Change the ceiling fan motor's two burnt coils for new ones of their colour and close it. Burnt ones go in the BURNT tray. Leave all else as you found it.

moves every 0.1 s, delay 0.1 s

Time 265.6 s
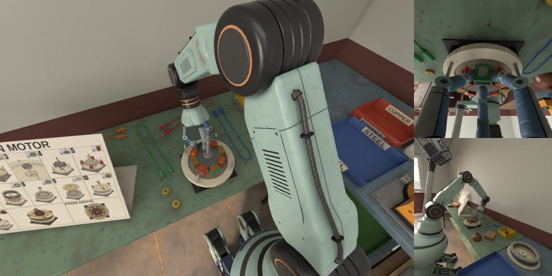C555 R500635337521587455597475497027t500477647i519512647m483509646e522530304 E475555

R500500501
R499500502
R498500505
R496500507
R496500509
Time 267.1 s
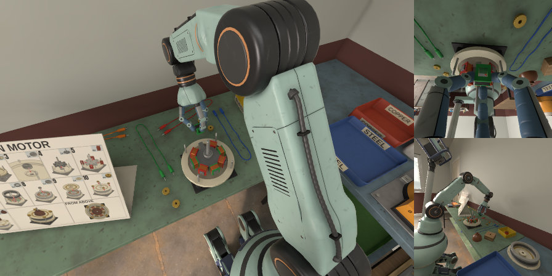C555 R498622349522588457597477501027t500477647i518512646m483509646e522531306 E475555

R532500532504479504500
R536505535504476504500
R537507536504475503500
R537508537503475502500
R537507537503474501500
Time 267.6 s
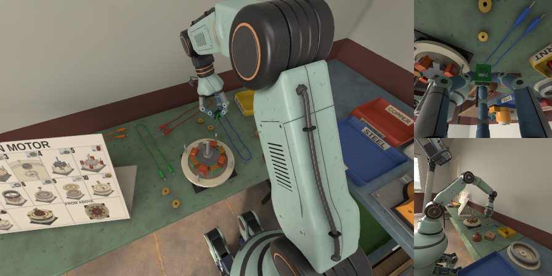C555 R518622368530592475589482541027t500477647i518513646m483509646e527531308 E475555

R537508537503474500500
R538508537503474498500
R538508537502474497500
R537508537501474497500
R537508537501474496500
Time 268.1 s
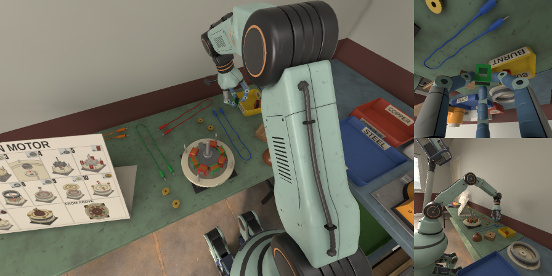C555 R539627388539592494560479578027t500477647i518513646m483509646e532534314 E475555

R537508536501475495500
R532507532501478494500
R528506528500481494500
R519504519500487496500
R511503512501492497500
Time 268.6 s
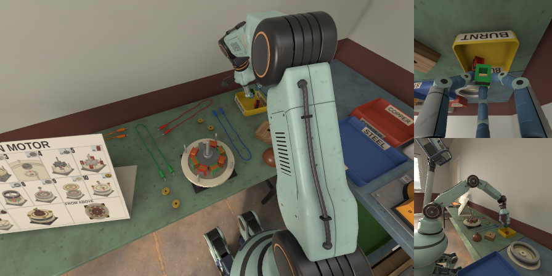C555 R557630406547588511522476595027t500477647i518513646m483509646e538539319 E475555

R506501506501496498500
hold
hold
hold
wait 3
R499503500499499500500
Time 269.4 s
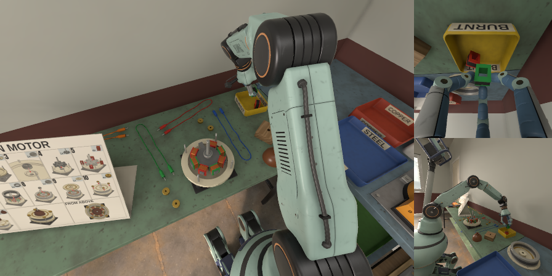C555 R560630408548586515516475595027t500477647i518513646m483509646e539540320 E475555

R498506500498499499500
R498510501498500498500
R498514501498500498500
R499519500498500498500
R499521500498500498500
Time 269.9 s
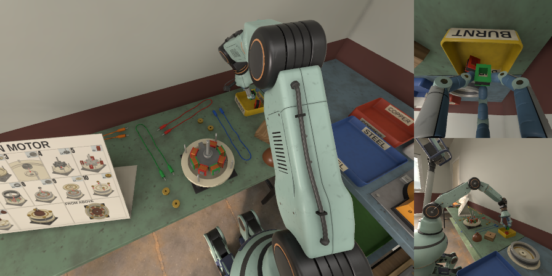C555 R559636408550586512515478596027t500477647i518513646m483509646e538543323 E475555

R499519500
R500516500
R500512500
R500508500
R499504500
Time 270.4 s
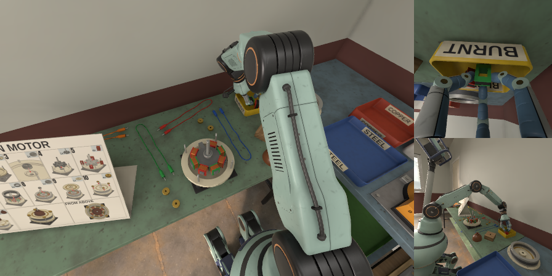C555 R559645408551585511515479597027t500477647i518513646m483509646e537549326 E475555

R500502500
R500502500
hold
Rt500501500i502497501
Ri503494501
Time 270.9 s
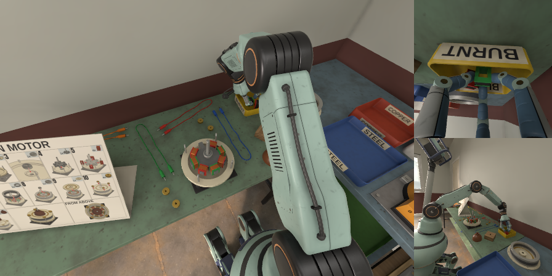C555 R559645408551585511515479597026t500477647i517513646m483509646e537549327 E475555

Ri504492502
Ri503489501
Ri498495500
Rt500501500i498499499
Rt500499500i498503498m499501500
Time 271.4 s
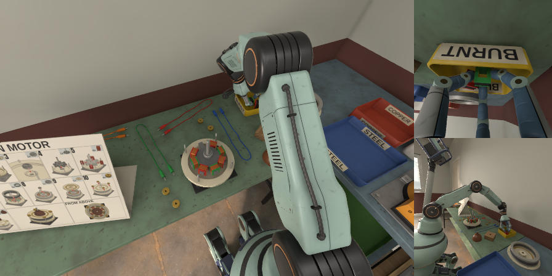C555 R559646408551585511515479597029t500476647i522511649m483509646e537549327 E475555

Rt500497500i501503498m497502500
Rt500495500i503503499m495503500
Rt500494499i505503499m493504500
Rt500498499i503501499m494503500
hold
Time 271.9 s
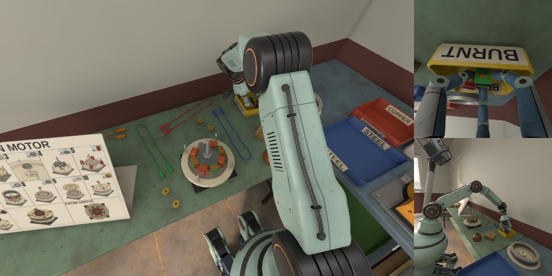C555 R559646408551585511515479597040t500470647i525515647m478513646e537549327 E475555

Rm498501500
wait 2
R500499500
R500497500
R500494500
R500490500
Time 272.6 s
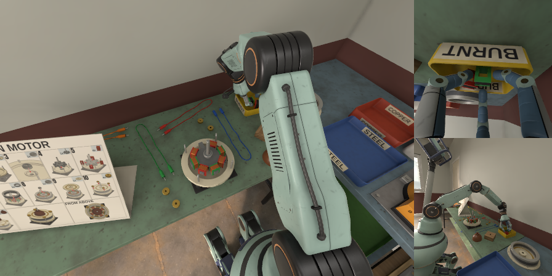C555 R559645408551585511515479597042t500471647i525515646m475514646e537549326 E475555

R500485500
R500479500
R500476500
R500476500
R500481500
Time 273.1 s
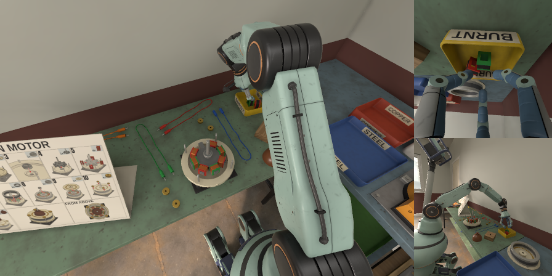C555 R559635408551585511515479597042t500471647i525515646m475514646e537545324 E475555

R500487500
R500494500
hold
R500500500
hold
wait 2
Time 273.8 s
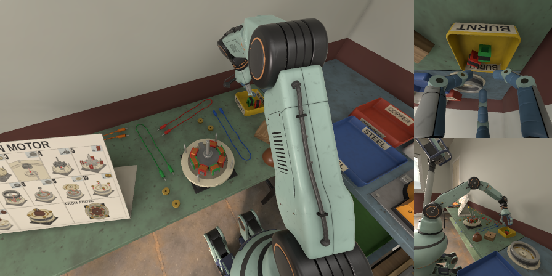C555 R559630408551585511515479597042t500471647i525515646m475514646e537542322 E475555

R500500500500500502500
R501500500499500505500
R501500500498500508500
R501500501497500511500
R501499501497500515500
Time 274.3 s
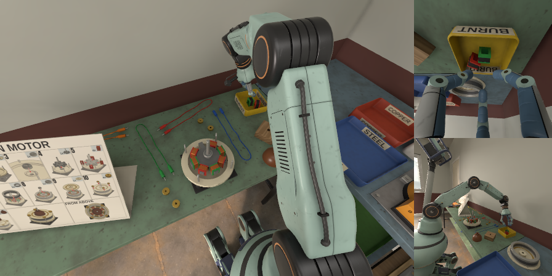C555 R559630408543590509516482597042t500471647i525515646m475514646e539542322 E475555

R502499501496500518500
R502499500496500519500
R502500500496500518500
R502500501496500516500
R501500501497500514500
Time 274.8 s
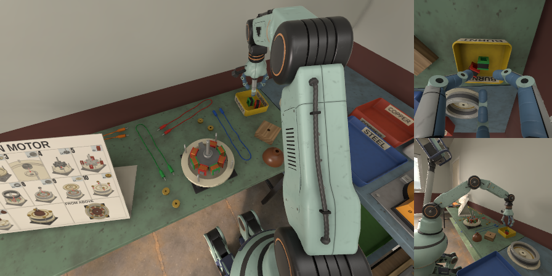C555 R559630408512599503520495598042t500471647i525515646m475514646e547542323 E475555

R501500500498500510500
R501500500499500506500
hold
R500500500
hold
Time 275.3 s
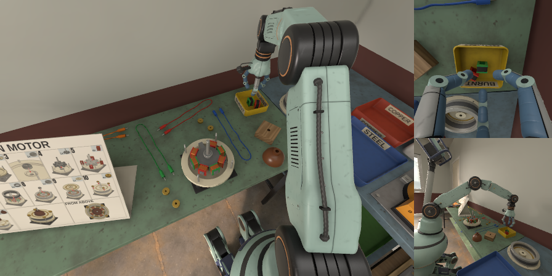C555 R559630408499600501520499598042t500471647i525515646m475514646e552544324 E475555

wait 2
B500502500
B500506500
B501510500
B501514500
B501518500
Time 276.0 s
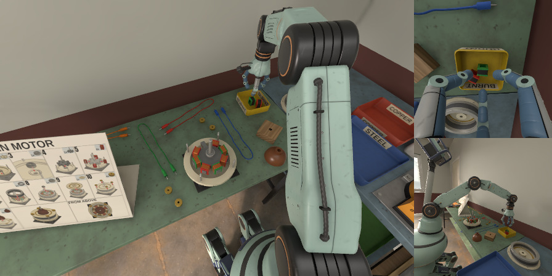C555 R559630408499600501520499598042t500471647i525515646m475514646e552544325 E475555

B501522500
B501525500
B501528500
B501530500
B501533500
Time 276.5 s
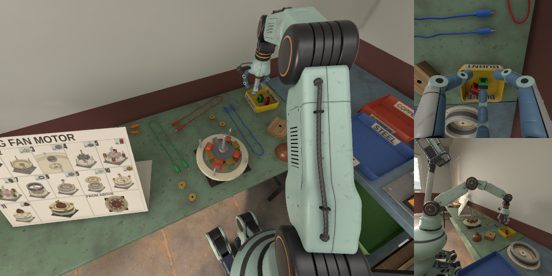C555 R559630408499600501520499598042t500471647i525515646m475514646e553544325 E475555

B501535500
B502536500
B502537500
B502537500
B501538500
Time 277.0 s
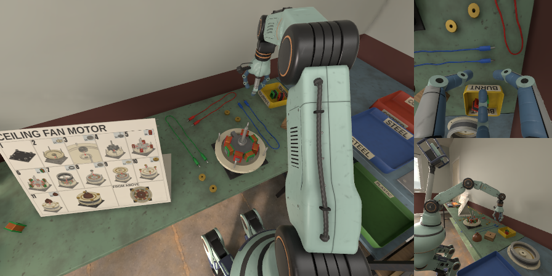C555 R559630408499600501520499598042t500471647i525515646m475514646e554544325 E475555

B501537499
B502537499
B502535500
B501533500
B501531500
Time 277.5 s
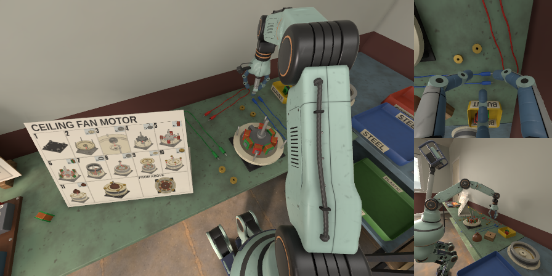C555 R559630408499600501520499598042t500471647i525515646m475514646e554543325 E475555

B501528500
B501526500
B501523500
B501519500
B501515500
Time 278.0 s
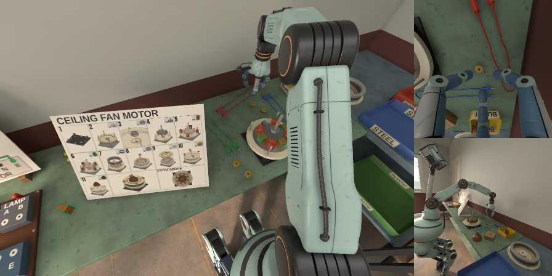C555 R559630408499600501520499598042t500471647i525515646m475514646e553543325 E475555

B501511500
B500507500
hold
hold
hold
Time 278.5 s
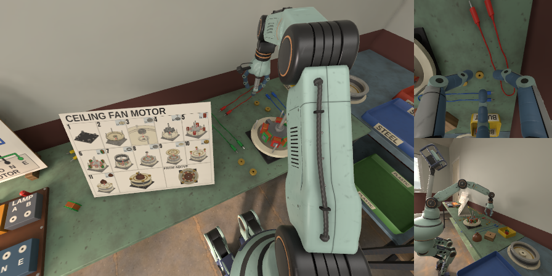C555 R559630408499600501520499598042t500471647i525515646m475514646e552543325 E475555

hold
hold
hold
hold
R496496497
R491490493501499500500
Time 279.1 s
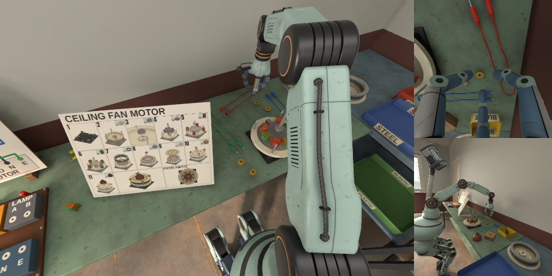C555 R559630408499600501520499598042t500471647i525515646m475514646e552544324 E475555

R485482488502497499500
R478475483502496499500
R472468478502495499500
R469464475502494499500
R468463474502495499500
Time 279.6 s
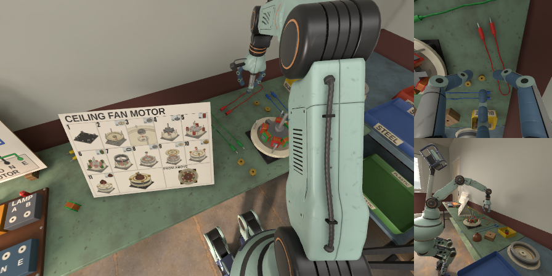C555 R549619401501600504514496599042t500471647i525515646m475514646e547532314 E475555

R468463475503495499500
R468463475503494499500
R467462474502494499500
R467462474502494499500
R467462475502495499500
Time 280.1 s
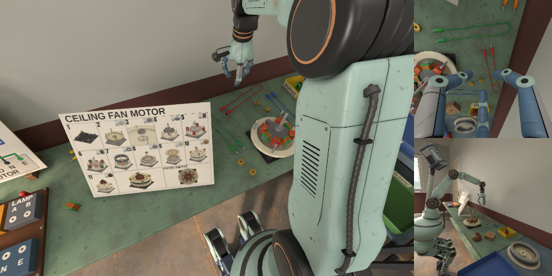C555 R531598387502599510503490599042t500471647i525515646m475514646e541519297 E475555

R467463475502495499500
R467465475502494498500
R466469473502494498500
R464475472502495499500
R461484470502495499500
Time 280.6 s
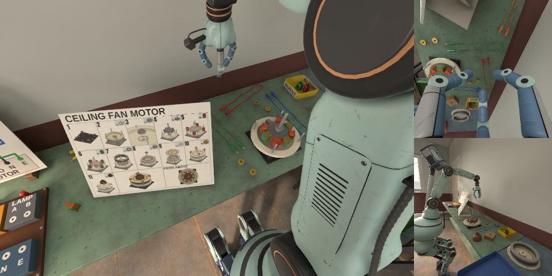C555 R512578373504599515492485599042t500471647i525515646m475514646e539512282 E475555

R459492468502494498500
R457496467502494498500
R457499466502494499500
R456501466502494499500
R456500466502495499500
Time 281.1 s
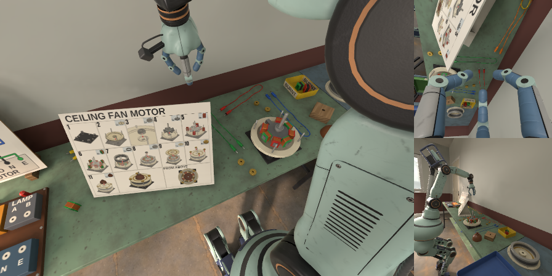C555 R489574356506598521481481596042t500471647i525515646m475514646e538509274 E475555

R456500466502495498500
R456500465502494498500
R456501466502494498500
R455501466502495498500
R456500466502495498500
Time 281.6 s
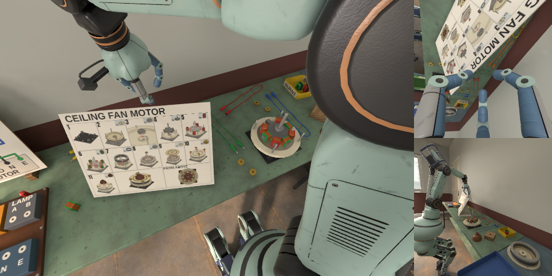C555 R464574338508596526470477593042t500471647i525515646m475514646e531510273 E475555

R456500466503494498500
R456500466503494498500
R456500466502495498500
R456501466502495498500
R456501466502494498500
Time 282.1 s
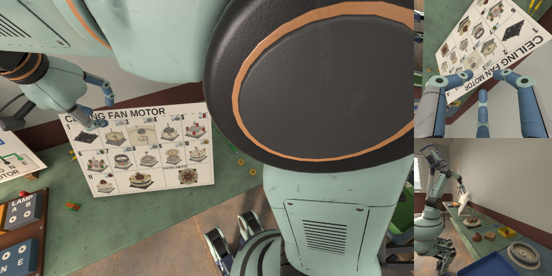C555 R439573319510594532460474588042t500471647i525515646m475514646e516515272 E475555

R456501466502494498500
R456501467502495498500
R460508469502495497500
R464516472502494497500
R471528478503494498500
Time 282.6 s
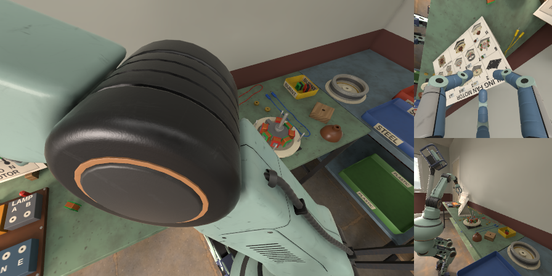C555 R415575301511592536450473583042t500471647i525515646m475514646e494527267 E475555

R478538483503495498500
R483546486502495497500
R485551488502495497500
R486552489502495497500
R486552489502495497500
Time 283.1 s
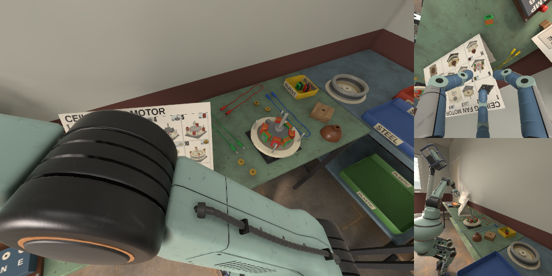C555 R403596292513590542441473576042t500471647i525515646m475514646e482538262 E475555

R485554489502495497500
R486552489502495497500
R487547489502495498500
R489539491501496498500
R492528494501497499500
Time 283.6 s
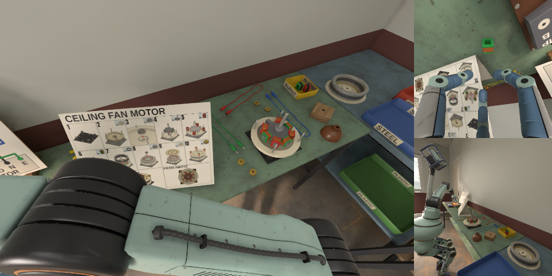C555 R395625286514587547433474569042t500471647i525515646m475514646e471552258 E475555

R495518497501498499500
R498507498
hold
hold
hold
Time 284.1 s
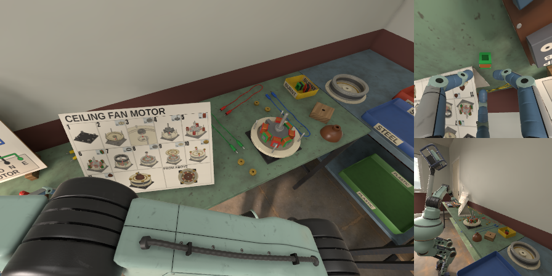C555 R393633285514586548430474567042t500471647i525515646m475514646e468558256 E475555

hold
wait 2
R500503503500499500500
R500506506
R500510508500498500500
R500514509500498500500
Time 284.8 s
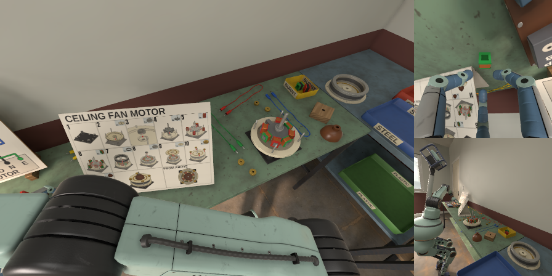C555 R393635286514586548430474566042t500471647i525515646m475514646e468558257 E475555

R499517507500498500500
R500518504
R500516502
R500513501
R500509500
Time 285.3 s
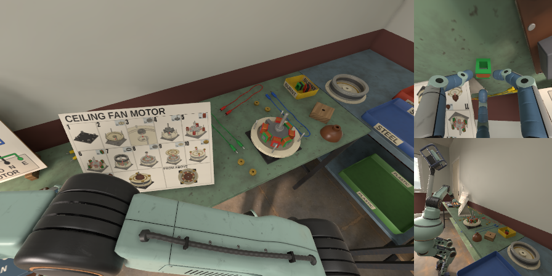C555 R393643289513586549428474564042t500471647i525515646m475514646e467561259 E475555

R500504500
R500502500
hold
hold
hold
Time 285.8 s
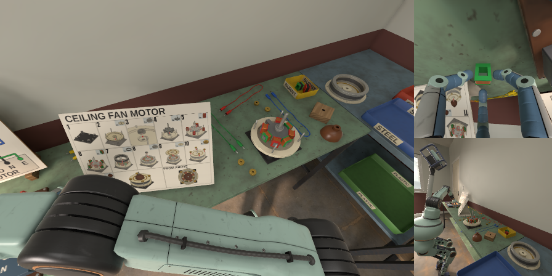C555 R392646289513586549428474564042t500471647i525515646m475514646e466562259 E475555

Rt500507500i493496500m508495500
hold
Rm507496500
Ri496497500
Rt500503499i494495499
Rt500505499i492493498
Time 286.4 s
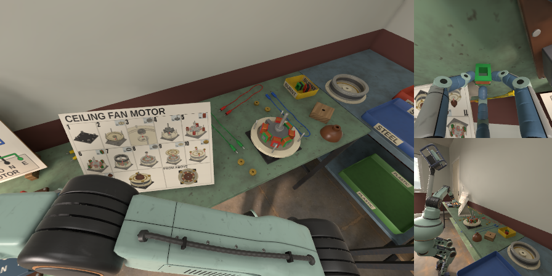C555 R392646289513586549428474564029t500476647i520513647m483510646e466562259 E475555

Rt500506498i491492497
Rt500507498i491490496
Rt500508497i491489494
Rt500509496i492488493
hold
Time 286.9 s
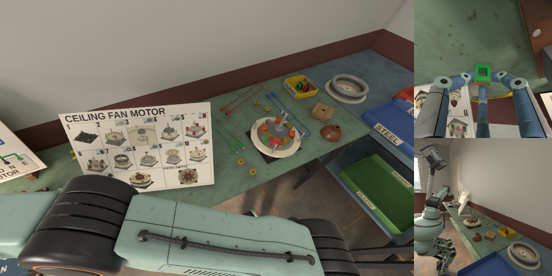C555 R392646289513586549428474564027t500476647i517512647m483509646e466562259 E475555

hold
R500498500
R500495500
R500490500
R500485500
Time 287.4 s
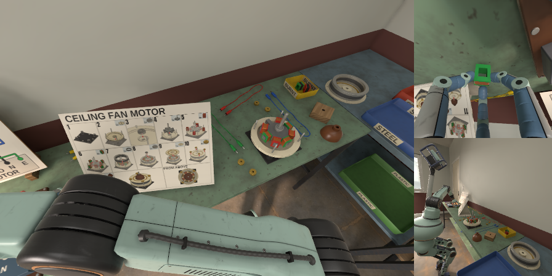C555 R393644289513586549428474564027t500476647i517512646m483509646e466562259 E475555

R502478499
R505472499499502501500
R513467499498505502500
R522465498498507503500
R531464497497510504500
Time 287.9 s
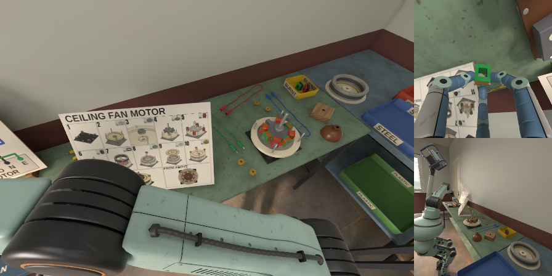C555 R397630288513588547432474568027t500476647i517512646m483509646e471553259 E475555

R537465496496513505500
R542465496496514505500
R543466496496515505500
R543465496495515505500
R543465496495515504500
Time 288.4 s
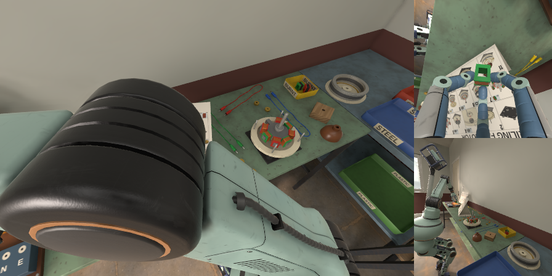C555 R418611286513592537453473584027t500476647i517512646m483509646e490529263 E475555

R543465496496516504500
R542466496496516503500
R543465496496516503500
R542465497496516503500
R543466497496516502500
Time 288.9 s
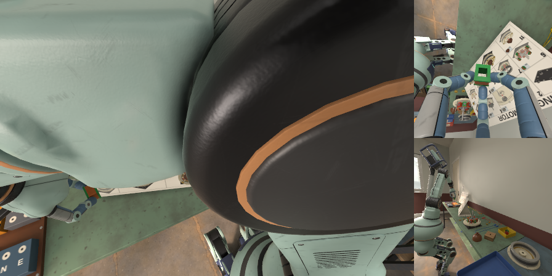C555 R441592282515595526481477595027t500476647i517512646m483509646e514514265 E475555

R543468499495516502500
R544473503496516501500
R545480509496516501500
R546489516496516501500
R547495521496516500500
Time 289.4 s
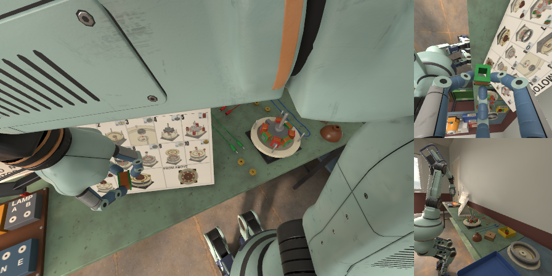C555 R466578284516598514511484598027t500476647i517512646m483509646e539507265 E475555

R548498525496516500500
R548499526497516500500
R548499525497515499500
R548499526497516499500
R548500527497516499500
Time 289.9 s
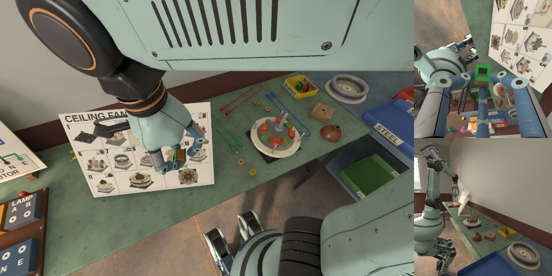C555 R493578296517598502540491591027t500476647i517512646m483509646e558505259 E475555

R548500526497515498500
R547500526497515497500
R548500528497516497500
R544503529497515497500
R541507531497515497500
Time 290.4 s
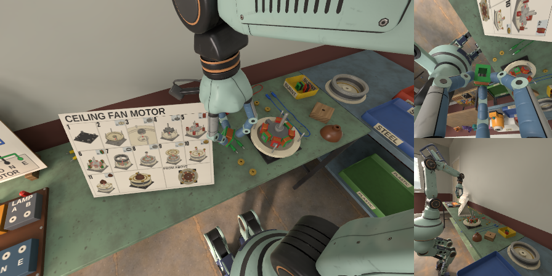C555 R519578310518598490565496576027t500476647i517512646m483509646e559504247 E475555

R536513536497516496500
R531518539498515495500
R527523542498515495500
R526526544497515495500
R525527544497515495500
